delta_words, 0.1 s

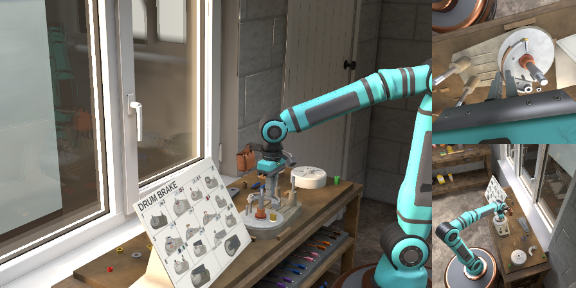R 188 724 1712, 0 100 0, -56 0 -83, 9. Base. Camera 1564, 0 31 95, 100 -1 0

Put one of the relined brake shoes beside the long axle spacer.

R down 7 away 1 tipaway 0 close 9
